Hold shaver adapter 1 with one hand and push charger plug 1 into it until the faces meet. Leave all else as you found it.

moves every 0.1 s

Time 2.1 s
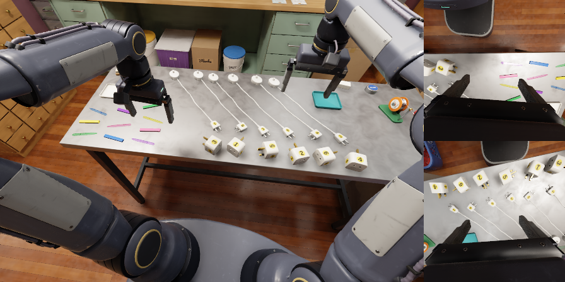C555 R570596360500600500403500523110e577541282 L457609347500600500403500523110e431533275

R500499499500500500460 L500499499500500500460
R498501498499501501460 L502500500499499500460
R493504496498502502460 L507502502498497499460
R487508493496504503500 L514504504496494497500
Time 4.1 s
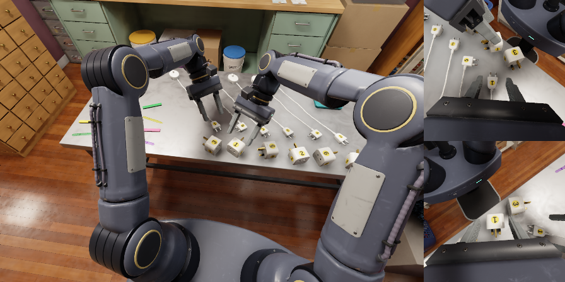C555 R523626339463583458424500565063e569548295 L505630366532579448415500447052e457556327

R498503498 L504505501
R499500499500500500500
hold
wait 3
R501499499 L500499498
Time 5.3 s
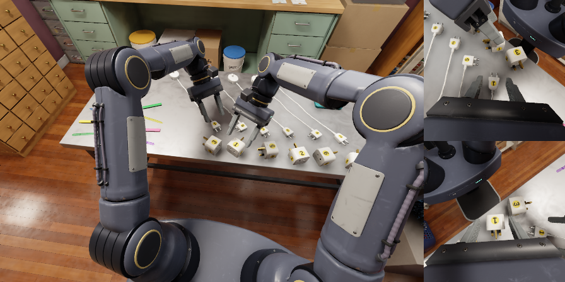C555 R523628339463583458424500565063e569549295 L505632366533579448415500447052e458558328

R499513497 L501511498500501500500
R498517497 L501515498
R498519497 L501516498
R498519497 L500515498
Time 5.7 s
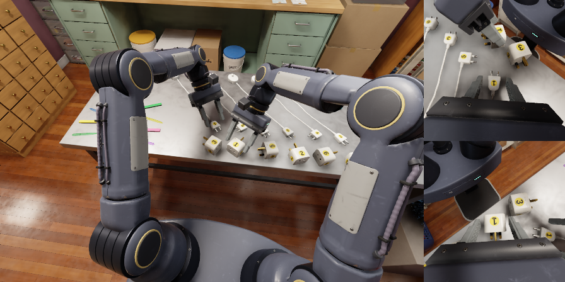C555 R522635338463583458424500565063e568550297 L506638366532579447415500447052e458560330

R499514497 L500512498
R500510498 L500508498
L500503499
R500501499 L500501499
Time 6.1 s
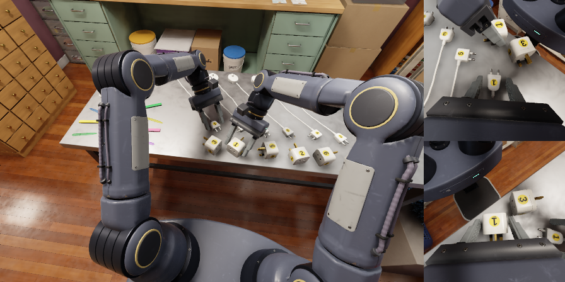C555 R522639338463583458424500565063e568552299 L505641365532579448415500447052e458561331

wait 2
R500499499500500500460 L500499499500500500460
R500499499500500500460 L500499499500500500460
R500500499500500500460 L501499499500500500460
R500500499500500500460 L501499499500500500460
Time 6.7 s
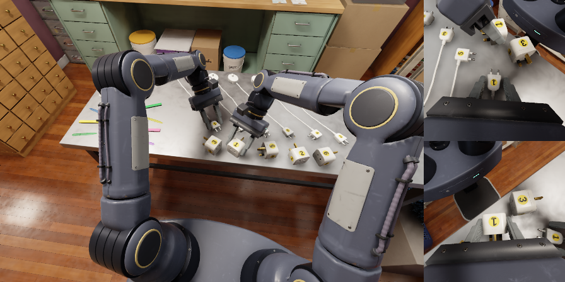C555 R522639338463583458424500565050e568552299 L505641365532579447415500447033e458561331

R500500499500500500490 L500499499500500500466
R500500499500500500490
R500499499500500500490
R501496500500501500500 L500497499
R501492501500502499500 L501495499
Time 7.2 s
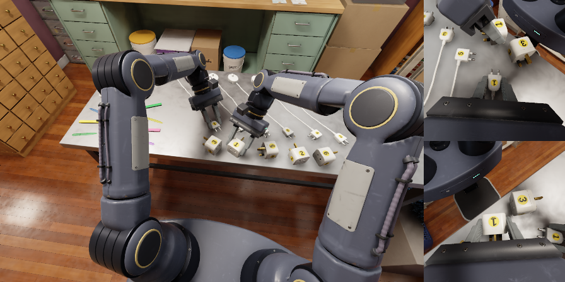C555 R522638338463583458425500566049e568552298 L505641365532579447415500447031e458561331

R501489502501506498500 L501492499
R500489503502511496500 L501489498
R500492504503517494500 L501487497
R500496504503522492500 L502486497500499500500
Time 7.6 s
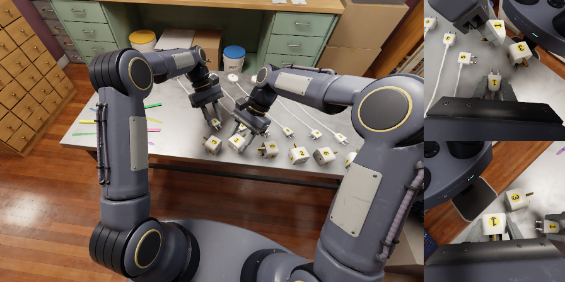C555 R522634340462586466436503577049e568548294 L506637365532579448415500447031e458559329

R501499505504526493500 L503488496500497500500
R500500505504528494500 L504491495501496500500
R500499504504529495500 L506493493501494500500
R501499504504529496500 L507495492500492500500
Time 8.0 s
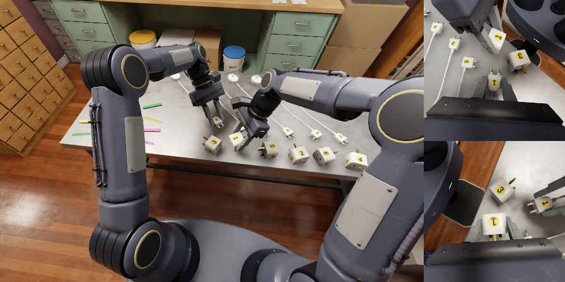C555 R522634342461591487474503596049e567541285 L508633363536579450419500442031e457555326

R501499505504528498500 L508496491500491500500
R501499505504528500500 L508497492500491500500
R500499504503528502500 L507498492500493500500
R500499504503528503500 L506498492500495499500
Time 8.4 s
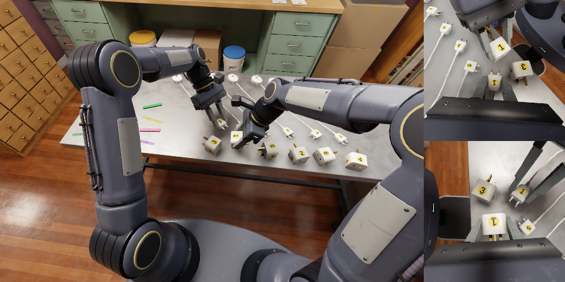C555 R522634345460591508516498599049e566537278 L511632360541579455426500432031e456551323

R501499505504528505500 L506498493500497500500
R501498505504528506500 L506498494
R501498504503527507500 L505499495
R500498503503524508500 L503499496
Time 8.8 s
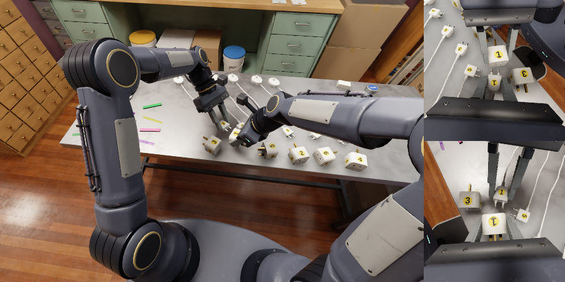C555 R523634347461587529555497583049e565534271 L513631358542579456428500430031e456550321

R500498503503518507500 L502499497
R501498502502512505500
R501499500501507503500
R500499499
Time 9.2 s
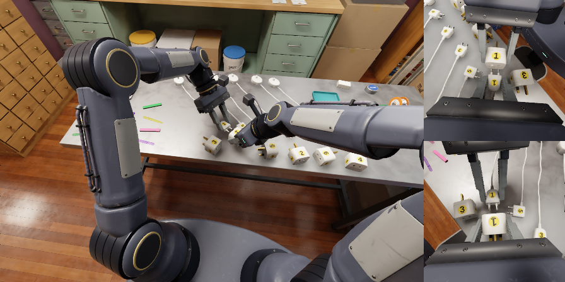C555 R523634348461583540572500570049e566533269 L514631357543579456428500430031e456550321

hold
hold
hold
L501500498500499499500
L502500496
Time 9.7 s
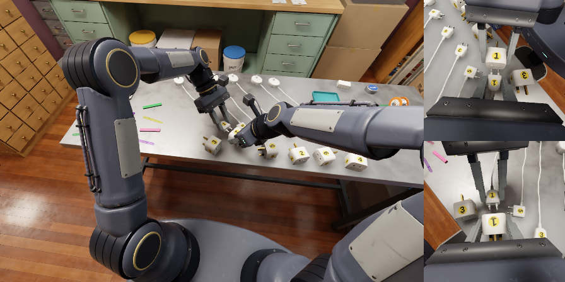C555 R523634348461583540572500570049e566533269 L514632357543579456429500430031e456550321

L503500495499500500500
L505500494499500500500
L506500494
L506500493
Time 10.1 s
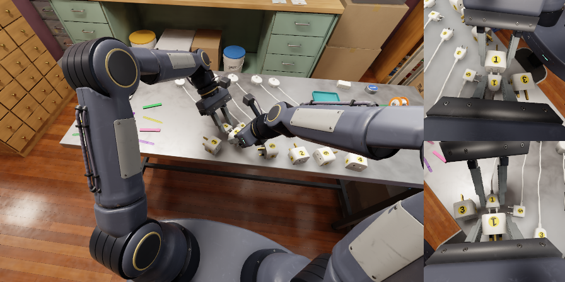C555 R523634348461583540572500570049e566533269 L516632355544578455429500430031e456549320

L506499493
L507499491
L509499490
L509500490
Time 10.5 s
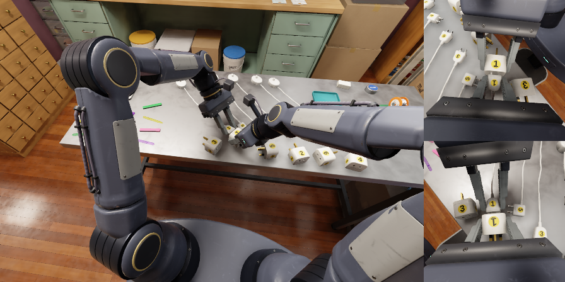C555 R523634348461583540572500570049e566533269 L518632353543579456429500429031e457548319

L510499488499500499500
L511499487
L510499489
L508499491
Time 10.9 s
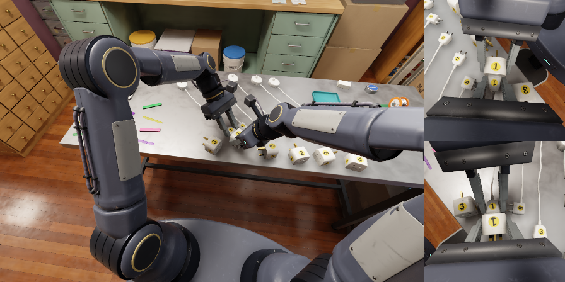C555 R524634347462584539572500570049e566533268 L520632351543579457430500429031e457547318

L504499494
L501499498
L498500501
L496500503
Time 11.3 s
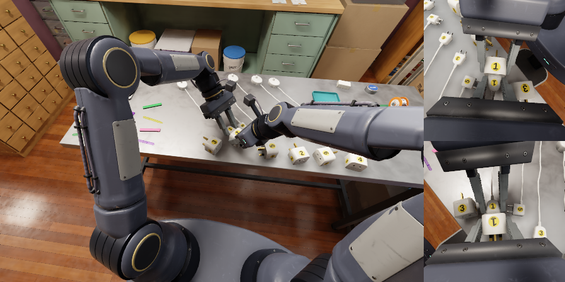C555 R523634348461583540572500570049e565533269 L519632352544578456429500429031e457548319

R497501501 L497502502
R499504500 L498505501
R500507500 L499508501
R500509500 L499510501
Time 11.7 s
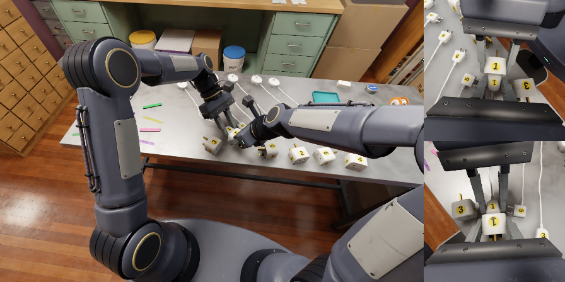C555 R523636349461583540572500570049e565534271 L518634353544578455429500429031e457549320

R500508499 L499509500
R500504499 L500506500
R500501499
hold
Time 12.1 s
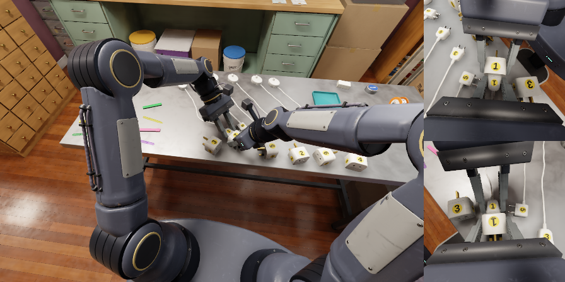C555 R523639349461583540572500570049e566535273 L518637353544578455429500429031e457551322

hold
R500499499500500500514 L500500499500500500513
hold
hold
hold
